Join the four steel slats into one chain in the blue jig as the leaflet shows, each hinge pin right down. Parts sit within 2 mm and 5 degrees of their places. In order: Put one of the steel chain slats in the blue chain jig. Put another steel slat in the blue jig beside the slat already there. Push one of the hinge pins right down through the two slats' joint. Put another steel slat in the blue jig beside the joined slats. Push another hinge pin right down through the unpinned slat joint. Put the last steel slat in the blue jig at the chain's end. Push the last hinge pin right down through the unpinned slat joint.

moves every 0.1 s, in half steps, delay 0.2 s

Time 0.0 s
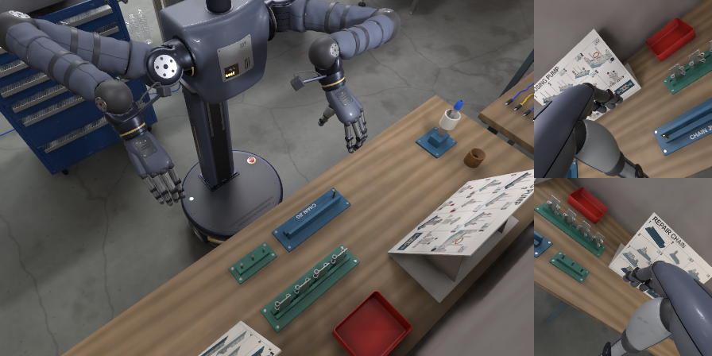C555 R440683376501600500564500423096t515488623i521606624m504606625r487607622l472604602e357629438 L547688416500600500436500577096t515512623i521394624m504394625r487393622l472396602e585657494

hold
B500500496
B501500484
B502500468
R497500500 B504500453
L495500497 B505500442
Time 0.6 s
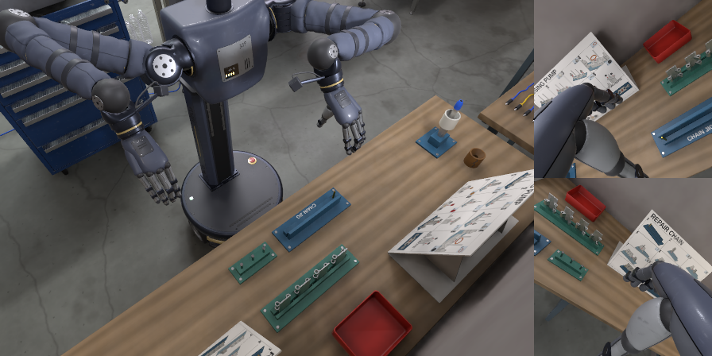C555 R437683376500600500561500421096t515488623i521606624m504606625r487607622l472604602e356629440 L545688413500600500439500579096t515512623i521394624m504394625r487393622l472396602e584657492

R496500498 B505500434
R497500500 B505500429
B505500428
B505500431
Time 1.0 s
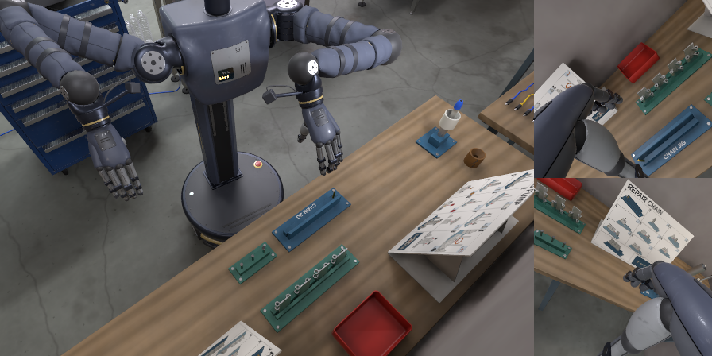C555 R414683380501600500546500411096t515488623i521606624m504606625r487607622l472604602e347629456 L527688397500600500454500589096t515512623i521394624m504394625r487393622l472396602e581657469

B505500438
B504500447
B503500459
B502500474
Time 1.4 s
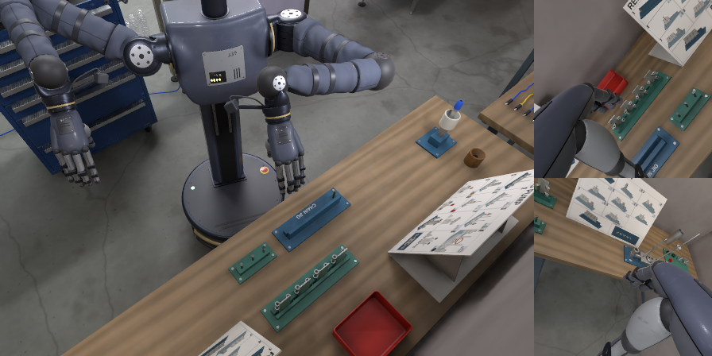C555 R390683390501600500528500404096t515488623i521606624m504606625r487607622l472604602e340629478 L504688384500600500472500596096t515512623i521394624m504394625r487393622l472396602e571657443

R503500500 L504498502 B501500490
R504500499
hold
hold
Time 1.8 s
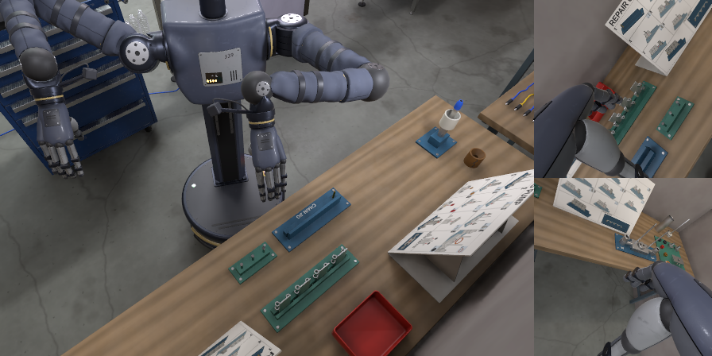C555 R383683394501600500521500402096t515488623i521606624m504606625r487607622l472604602e338629488 L497688381500600500478500598096t515512623i521394624m504394625r487393622l472396602e565657433

R500500500
hold
hold
hold
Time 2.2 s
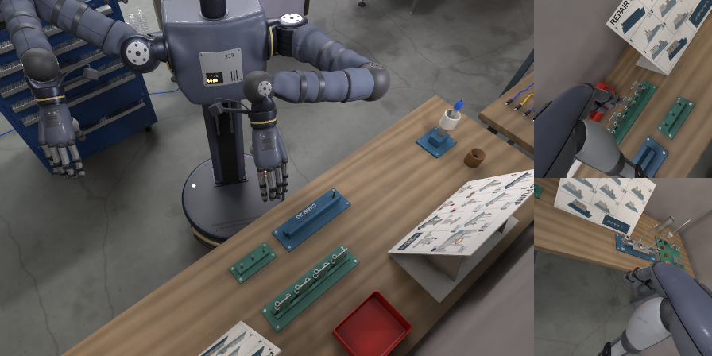C555 R383683394501600500522500402096t515488623i521606624m504606625r487607622l472604602e338629487 L497688381500600500478500598096t515512623i521394624m504394625r487393622l472396602e566657433

hold
Ri499500500m500493500r500499500
Ri497500500m500467494r500480501l501492504
Ri495500500m501444473r501448487l503463506
Ri495500500m502448456r502437457l507439486
Rm501471460r502457447l507445457
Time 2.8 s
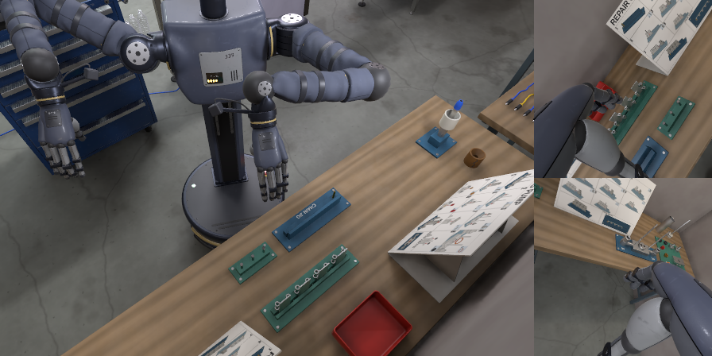C555 R383683394501600500522500402096t515488623i520606624m504595625r487602622l472603603e338629487 L497688381500600500478500598096t515512623i521394624m504394625r487393622l472396602e566657433

Rr502485460l504473453
Rm501497492r501498486l501496471
Rm501500494r500500498l500500493
Rr500500497l500500497
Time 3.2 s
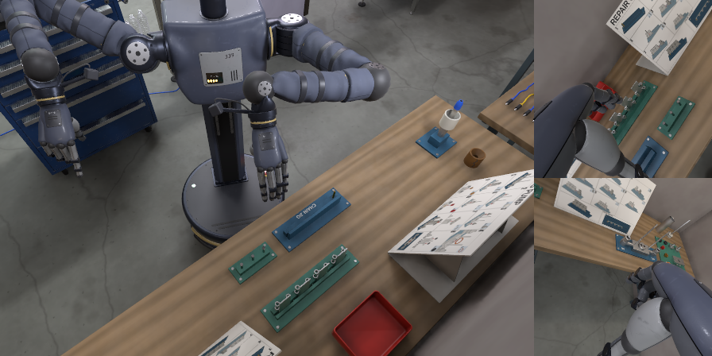C555 R383683394501600500522500402072t515488623i515605624m506544580r490540572l479538570e338629487 L497688381500600500478500598096t515512623i521394624m504394625r487393622l472396602e566657433

Rl500500498
Rr500500498
Rr500500499 Li501500500r500511501l500502501
Li502500500m501500500r500542494l502524507
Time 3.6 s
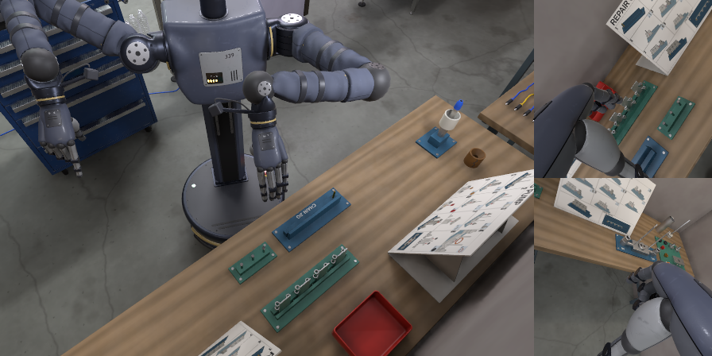C555 R383683394501600500522500402072t515488623i515605624m507544574r490540567l479539560e338629487 L497688381500600500478500598096t515512623i521394624m504394625r487393622l472396602e566657433

Lm502500500r502564467l506554496
Li502500500r503552448l507562468
Lr502524453l504539454
Ll502512462
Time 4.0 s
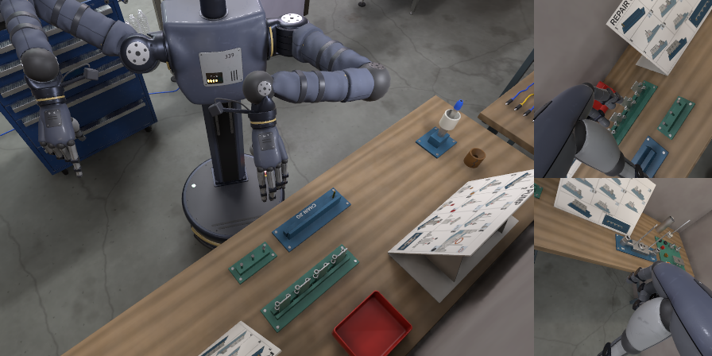C555 R383683394501600500522500402072t515488623i515605624m507544574r490540567l479539560e338629487 L497688381500600500478500598096t515512623i523395624m505394625r488436614l474422609e566657433

hold
Lr500500498
Lr500500498l500500498
hold
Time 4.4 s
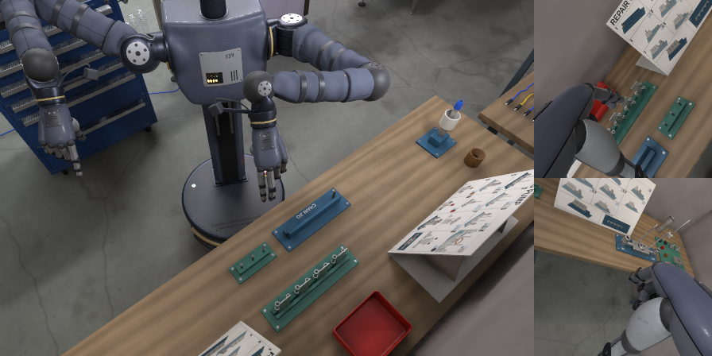C555 R383683394501600500522500402072t515488623i515605624m507544574r490540566l479539560e338629487 L497688381500600500478500598096t515512623i524395624m506394625r490460568l479461562e566657433

Re496506498
Re484528492
Re475548487
Re472556484
Rt500501500i500498501e472556481 Lt500499500i500501500m500501500
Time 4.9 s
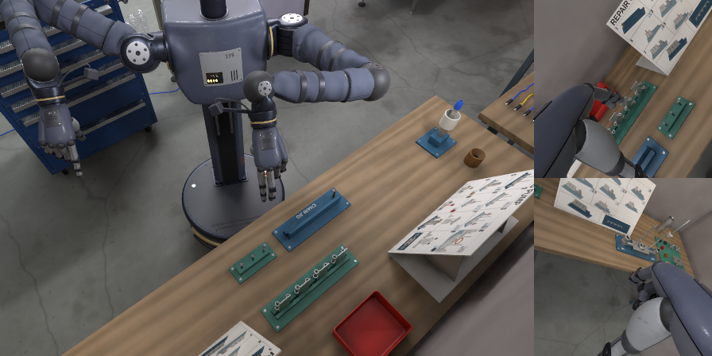C555 R383683394500600500522500402072t515488623i515605624m507544574r490540566l479539560e337631486 L497688381500600500478500598096t515512623i524395624m506394625r490460566l478461560e566657433

R513506497498496501500t500509502i500485502e479546473 L506502498t500491501i500512501m500509500
R534514491494486502500t500511501i500483499 L513508495500498500500t500488501i500515501m500512500
R559526484491476505500t500514500i500487497 L525516490500494500500t500486501i500513500m500512500
R578534480488470504500t500512495i500490487 L536522484500492500500t500488500i500512500m500512500
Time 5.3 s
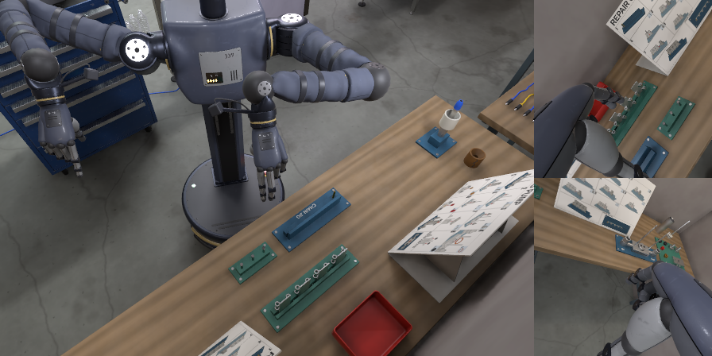C555 R384684393501600499523499403067t515490624i515601625m507544574r490540566l479539560e331642482 L497688380500600500478500598096t515510623i524398625m506396625r490460566l478461560e566657434

R587540478488466504500t500511490i501489484 L542528480499490498500t500488500i500512500m500512500
R588540477487464505500t500512484i501489487 L546530477497488500500t500487500i500513500m500512500
R584540478487466503500t501510486i502490493 L547530479497490500500t500487500i500512500m500512500
R580538478487468503500t501511491i501490498e525656386 L545530480499490498500t500489500i500512500m500512500
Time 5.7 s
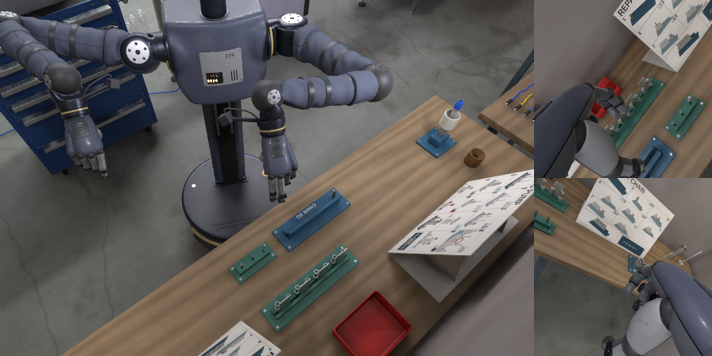C555 R399690389498600492543493410040t515507620i515581614m507544574r490540566l479539560e329651468 L504692377501600500473500596064t515493624i524416625m506412625r490460566l478461560e569660435

R580536478488468504500t501511497i501488500 L544528481499490498500t500491500i500512500m500512500
R585536479487466505500t501512499i500495500 L545528480500490500500t500491500i500508500m500512500
R590540478487464505500i501495501 L548532477498490501500t500490500i500505500m500510500
R590540478485464504500t501506500 L551532478497488500500t500494500i500503500m500505500
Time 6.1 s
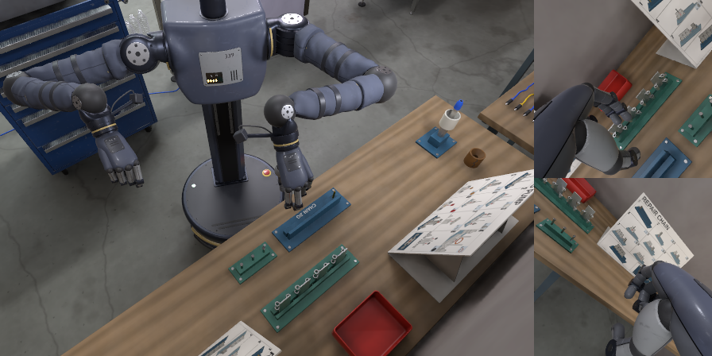C555 R417699384498598482564487424020t517521607i517568607m507544574r490540566l479539560e333681444 L514698373501600498465502594035t515480624i524431625m506427625r490460566l478461560e574664439

R588540477485464504500t500501500i500499500 L550530479499488498500t500496500m501503500
R587542478487464503500t499497499i500496498m500500499r500500498l500500499 L547530479499488498500
R587542478487464503500t500501500i500499500m500500501r500500499l500501500 L548530477499488498500t500494498i499504499m500504499r500500498l501500498e511508511
R587540478485466504500t500500499i500498499m499500500 L548532477497490500500t500499500i500501500m500501500r501500500l501500500
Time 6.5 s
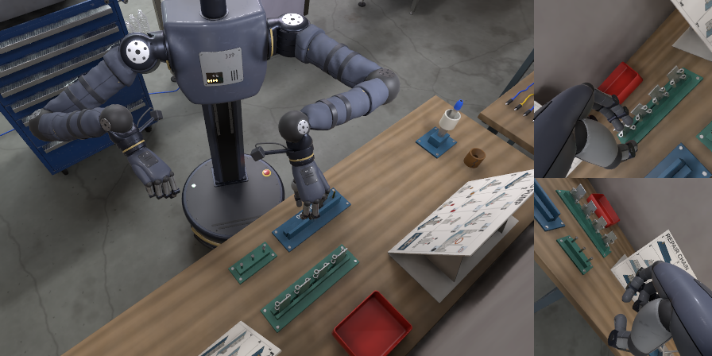C555 R436707378501596472582483446009t518530607i518563608m507544574r490540566l479539560e347698429 L525705368501600498458502591020t515471625i524437625m506436625r490460566l478461560e577668441

R587540478487466505500t501500500i500501500m500500501r500500501 L550530476497490500500t500499500r500500501
R587540478487464505500t501500500i500499500 L550530479499488498500i500498500l500500501
R586542476485464504500t500503499i500497499m500500498r500501499l501500498 L548530477499488498500i500499500
R583542476487464503500t500501500i500500501m499500500r500501500l500499500 L547532479497490500500
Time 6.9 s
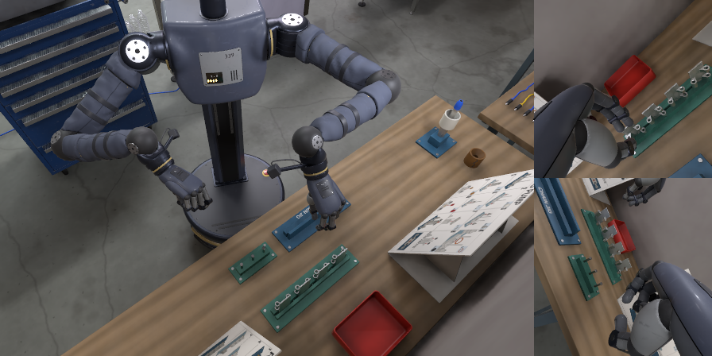C555 R455716373506593463594482471008t517529606i518562607m506544574r490540566l478540560e360707420 L535712362502600497450504587015t515469624i524439625m506438625r490460566l479461559e579671444

R584540478487464503500t500501500 L547532479497490500500
R587540478485464504500t500500501i500502501m500500501r500500501 L545532480499490498500
R586540476485464504500 L539534482499490498500
R584540475485464504500 L532538485499492498500
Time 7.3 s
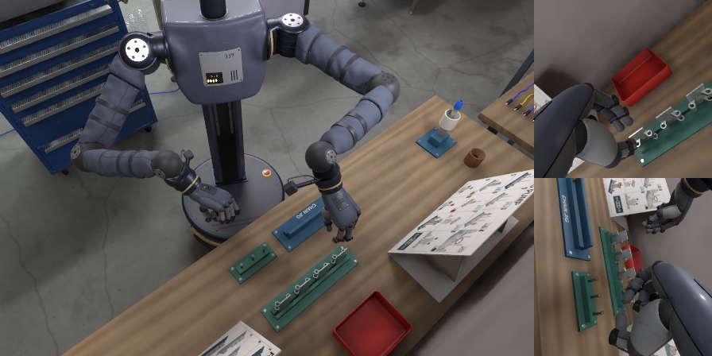C555 R474725367514589457599484499007t518531606i518561608m506544574r490541566l478539559e374712414 L545719358503600496443505582016t515469624i524438625m507438625r490460566l479461560e580674445

R578544477487466503500 L523540490e499510498
R569554481490472503500 L515540493498496501500
R551562488492478503500 L510536497
R528558493494488502500 L502530499
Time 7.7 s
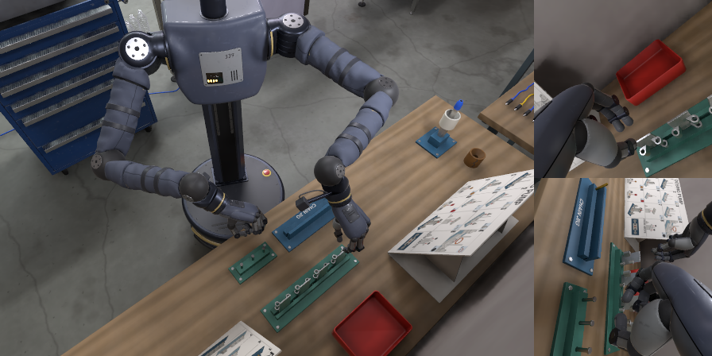C555 R492734362523585453596489526007t518531606i518562608m506544574r490541566l478539560e389713408 L553727354504600496439506579016t515469624i524438625m507438625r490460566l479461560e580677445

R509548498497496500500 L498522501
R500524500
R498506501
hold
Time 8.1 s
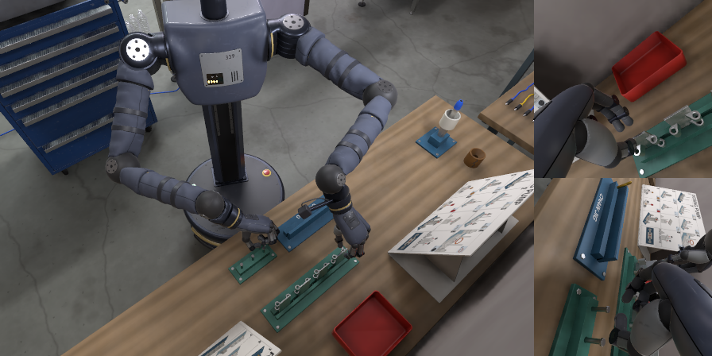C555 R500746359526584452593492536007t518531606i518562608m506544574r490541566l478539560e397717408 L554734354503600495438506578016t515469624i524438625m507438625r490460566l479461560e579680445

hold
L502514499500500497500
L502528499t500496500i500504500m500505500
L499530498t500495500i500505500
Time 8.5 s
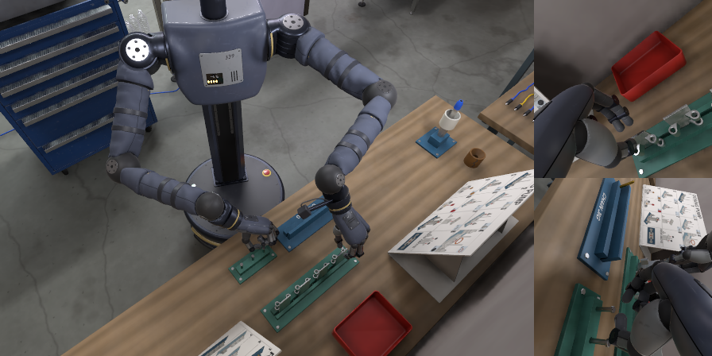C555 R500747360527583452593491536007t518531606i518562608m506544574r490541566l478539560e397717409 L554734354503600495438506578016t515469624i524438625m507438625r490460566l479461560e579680445

L500520500i500505500m500506500
L500514500t500496500i500505500m500506500
L501510502t500496500i500505500m500506500
L500504500t500496500i500505500m500505500
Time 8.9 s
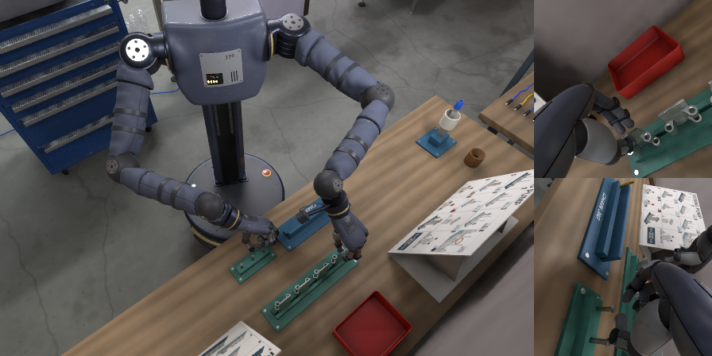C555 R500747360527583452593491536007t518531606i518562608m506544574r490541566l478539560e397717409 L554739353504600495438506578007t515465624i524442625m507443626r490460566l479461560e578683444

Lt500499500m500501499
Lt500492497i499503498m499504497r500500499l500500499
Lt501484494i498506497m499508496r500500497l501500497
Lt502479491i498508496m499510495
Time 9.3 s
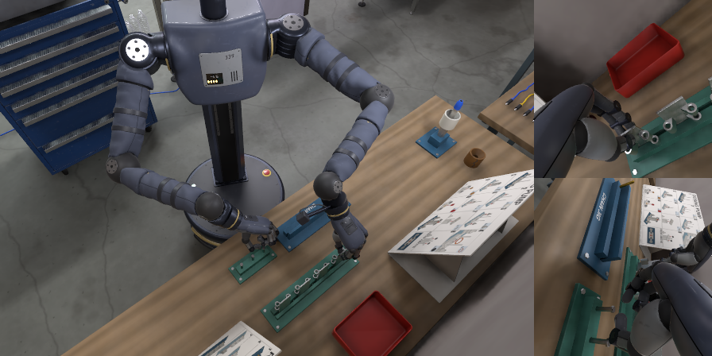C555 R500747360527583452593491536007t518531606i518562608m506544574r490541566l478539560e397717409 L554741353504600495438506578001t515463625i524447626m507447626r490460566l479461560e578684444

Lr500500497
L500496500i498509496m499511494r500500497l501500497
L498478501
L498454501r500500497
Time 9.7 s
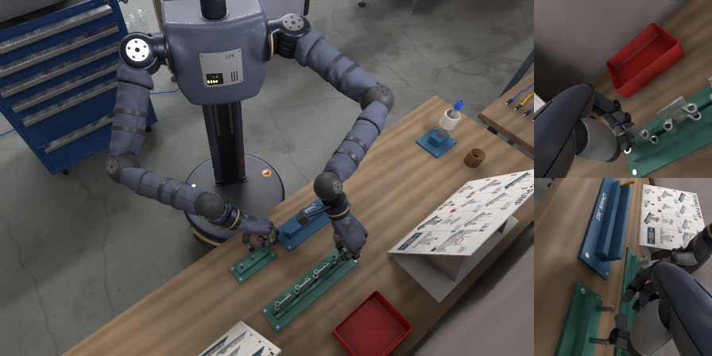C555 R500747360527583452593491536007t518531606i518562608m506544574r490541566l478539560e397717409 L554741353504600495438506578000t515460624i524447625m507448625r490460563l479461557e578684444

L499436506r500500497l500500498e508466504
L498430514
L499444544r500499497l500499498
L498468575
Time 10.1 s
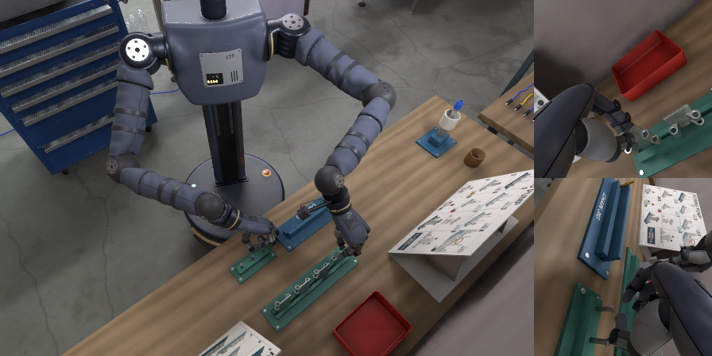C555 R500747359527584452593491536007t518531606i518562608m506544574r490541566l478539560e397717409 L554733354504600495438507578000t516460624i523447625m508448625r490460560l479461554e579680445

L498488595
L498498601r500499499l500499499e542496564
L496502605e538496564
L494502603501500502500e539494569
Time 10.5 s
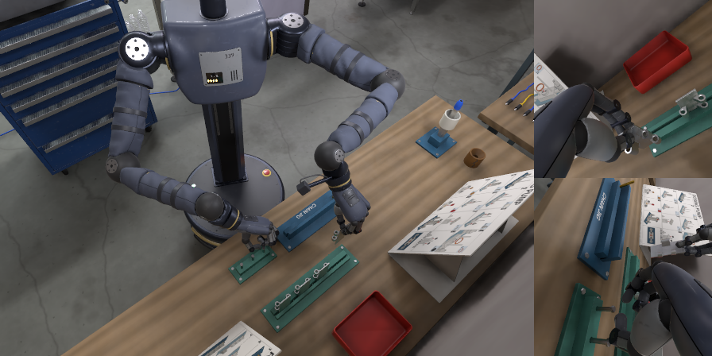C555 R500747360527584452593491536007t518531606i518562608m506544574r490541566l478539560e397717409 L554725367505600495438507578000t516460624i523447625m508448625r490460557l479460552e587677454

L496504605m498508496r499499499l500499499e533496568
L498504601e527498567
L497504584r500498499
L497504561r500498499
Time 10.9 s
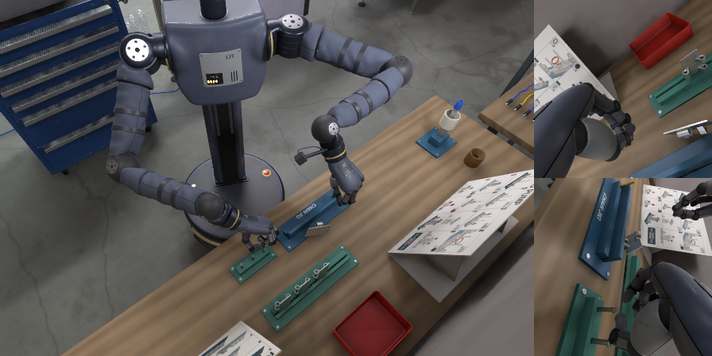C555 R500747360527584452593491536007t518531606i518562608m506544574r490541566l478539560e397718409 L553725390504600494438507578000t516457622i523449624m507451624r490459557l478459551e595676468

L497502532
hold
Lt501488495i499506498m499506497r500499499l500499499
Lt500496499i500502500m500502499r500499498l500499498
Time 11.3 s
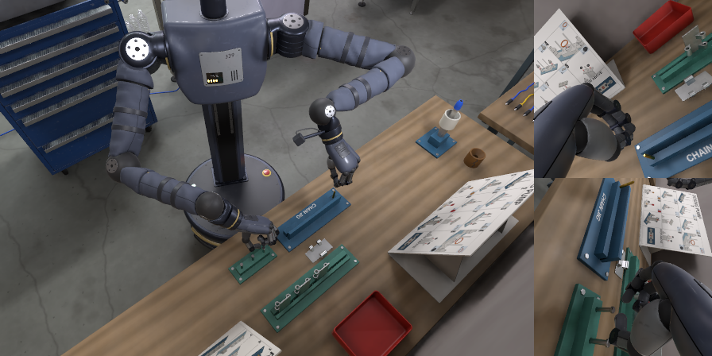C555 R500747360527583452593491536007t518531606i518562608m506544574r490541566l478539560e397717409 L553725403504600495438507578000t516457622i523449624m506451624r490457556l478458551e598676477

Lt499501501i500499501m500499500
Lt500507502i501491503m499502498
Lt499522504i501478504m498509485r500501501l500500501
Lt499533503i498462502m499512467r500503503l500501501
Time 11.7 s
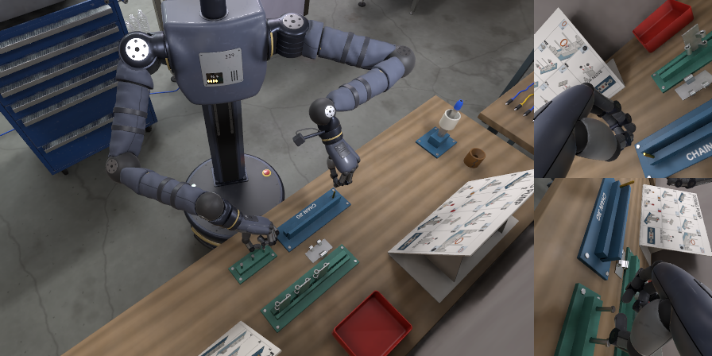C555 R500747360527583452593491536007t518531606i518562608m506544574r490541566l478539560e397717409 L553725403504600495438506578000t515458623i524449625m506450624r490456554l478457549e598676477

Lt500542500i494459498m500504458r500501507l502503505
Lt501533497i494470496m501498469r500502507l501503505
Lt501521497i495482496l501502506
Lt500511497i496492497m501499496r500500502
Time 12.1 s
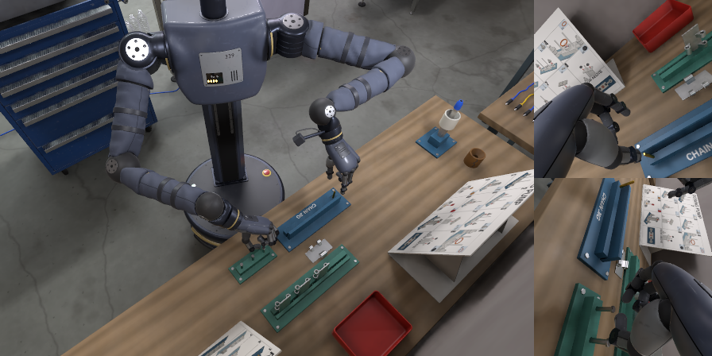C555 R500747360527583452593491536007t518531606i518562608m506544574r490541566l478539560e397717409 L553725403504600495438506578037t514489627i522412628m504462592r490458557l478459551e598676477

Lm501498496r500500502
Lr500500502l500500502
Lm500499498
Lr500500502l500500502
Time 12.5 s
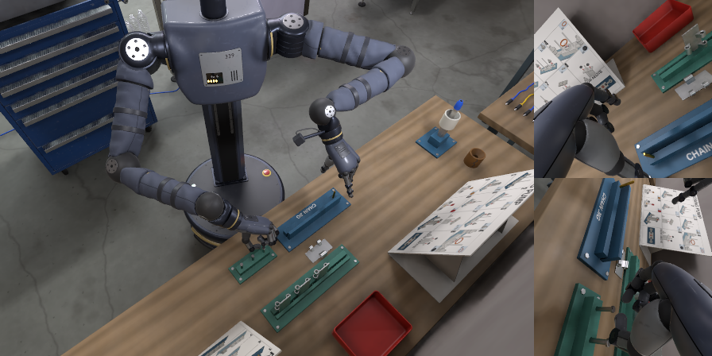C555 R500747360527583452593491536007t518531606i518562608m506544574r490541566l478539560e397717409 L553725403504600495438506578070t515511623i516395624m506458576r490459562l479461556e598676477

Ll500500502
Lr500500502
Lr500501501
L498500497500494500500t500487502i499515502
L494502489500486500500t500483502i499519502
L491504479501476502500t500485501
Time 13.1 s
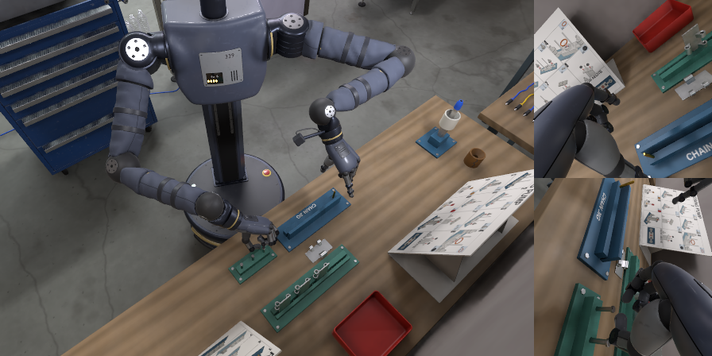C555 R500747360527583452593491536007t518531606i518562608m506544574r490541566l478539560e397717409 L553725403504600495438506578072t515512623i516395624m506456574r490460566l478461560e598676477

L487506470503468500500t500490500i500512500
L484506467503462500500t500491499i500512500
L484506467503460500500t500487500i500512500
L484506467504460502500t500489500i500512500e464504434
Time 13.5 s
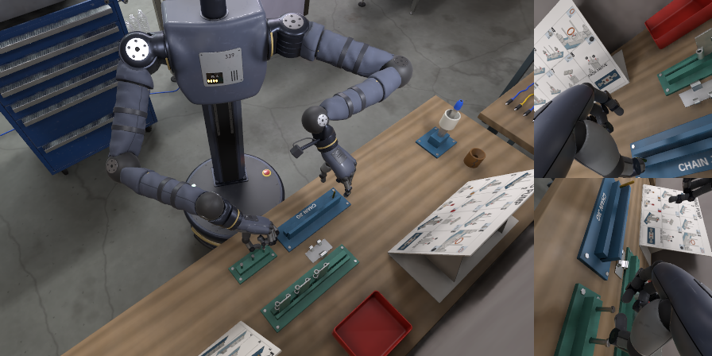C555 R500747360526583452593492536007t518531606i518562608m506544574r490541566l478539560e397717409 L550726398504600497424505564043t515494625i515416625m506456574r490460566l478461560e594677468

L484506467504462502500t500490500i500512500e460492435
L484506467503462500500t500491500i500511500e459476438
L483506468503460500500t500491500i500506500e460470442
L484504467501460502500t500493500e458466446
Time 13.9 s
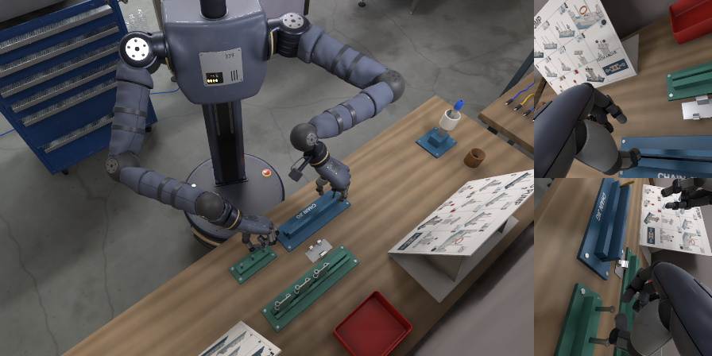C555 R500747360527583452593492536007t518531606i518562608m506544574r490541566l478539560e397717409 L547728391503600501408502539022t515481625i515431626m506457574r490460566l478461560e586678453

L485504468503462500500t500496499i501508498m500500499l501500499e456466450
L485504468503462500500t500498500i500502500m500500501l501500500e452468451
Re498492501 L485506468503460500500t500496499i500504499m500499500e449470454
L485508468503460500500t501488497i501509497m500500498r500499498l500500498e446472456
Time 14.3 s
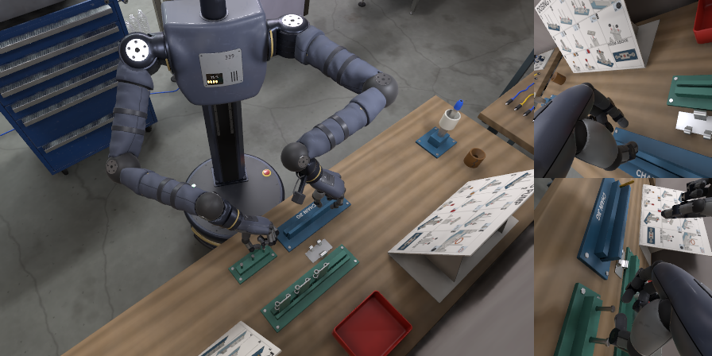C555 R500747359527583452593491536007t518531606i518562608m506544574r490541566l478539560e397717408 L544729384502600504401501511010t515473624i516438625m506457574r490460566l479461559e577671441

L484506467501462502500t500498500i500501500m500500499r499500500l500500501e448476462
L486506465501462502500t501494499i501505499m500500499r500500499l500500499e443476463
L485506468504462502500t499504502i499493502m500500502r500500501l500500501e439480464
L485504468504462502500r500500501e436484466
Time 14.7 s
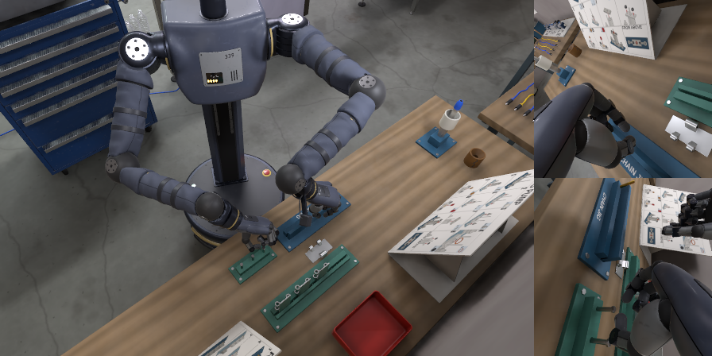C555 R500747360527584452593491536007t518531606i518562608m506544574r490541566l478539560e396717409 L540731377500600506402501481002t516466623i516443624m506456573r490460565l479461559e565665432

L485506468501460502500t499504501m500500501e434492468
L486510465501462502500e434506470
L487518467503464500500t500501500
L489536476503470500500
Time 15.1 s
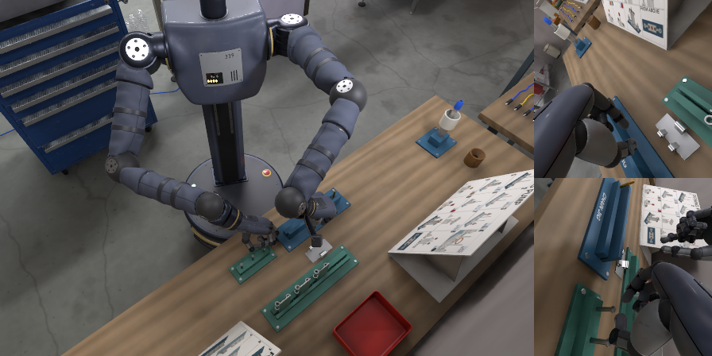C555 R500747360527583452593492536007t518531606i518562608m506544574r490541566l478539560e396717408 L537732370496600507412500453007t515469624i516438625m506456574r490460566l479461559e551662424

L493556488500482500500
L499562496
L502558499
L500542500
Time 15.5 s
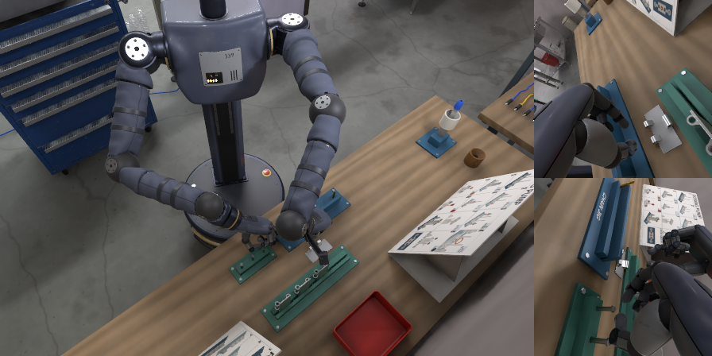C555 R500747359527584452593491536007t518531606i518562608m506544574r490541566l478539560e396716409 L534741366495600508421501438008t515470624i516438625m506456574r490460566l479461559e539670420

hold
L500504500
hold
hold
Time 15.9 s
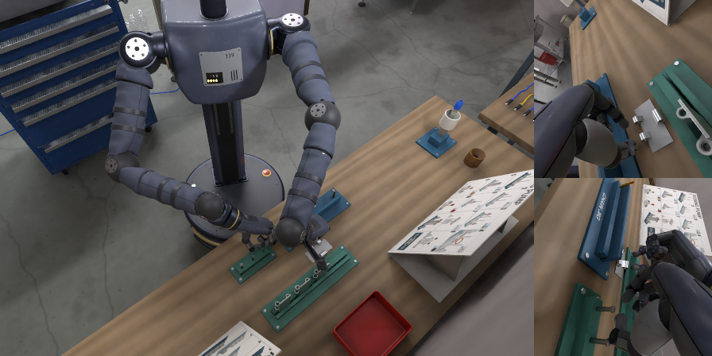C555 R500747360527583452593491536007t518531606i518562608m506544574r490541566l478539560e396716409 L534748366495600508421501438008t515470624i516438625m506456574r490460566l479461559e537676420

L502514499
L502528499
L500534500
L500530500
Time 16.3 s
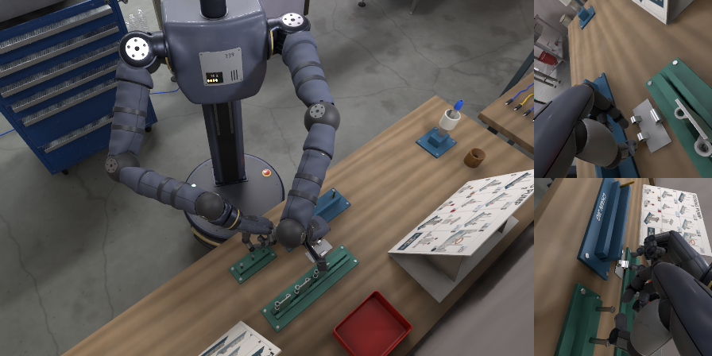C555 R500747360527583452593491536007t518531606i518562608m506544574r490541566l478539560e396716409 L535751366495600508421501438008t515470624i516438625m506456574r490460566l479461559e536677420

L498524501
L500518500
L500514500
L500508500
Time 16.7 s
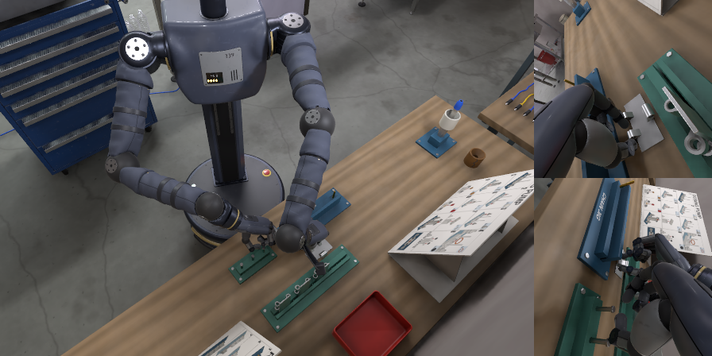C555 R500747360527583452593491536007t518531606i518562608m506544574r490541566l478539560e396716409 L535756366495600508421501438008t515470624i516438625m506456574r490460566l479461559e534682420

hold
hold
Lt500495500i500503500
Li500504500
Lt500495500i500504500
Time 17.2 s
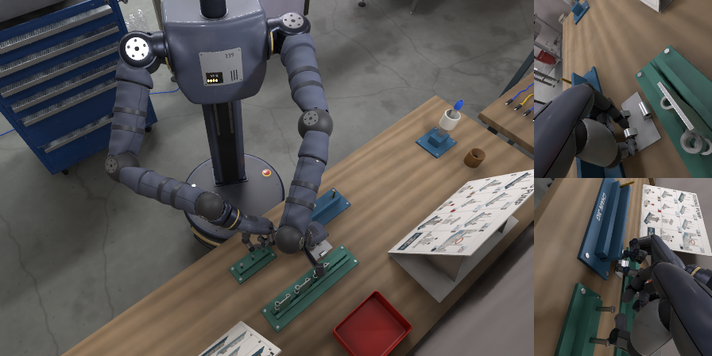C555 R500747360527583452593491536007t518531606i518562608m506544574r490541566l478539560e396716409 L535758366495600508421501438008t515470624i516438625m506456574r490460566l479461559e533683420

Lt500495500i500504500
Lt500495500i500504500
Lt500499500i500505500
L501502502t501496499i501503499
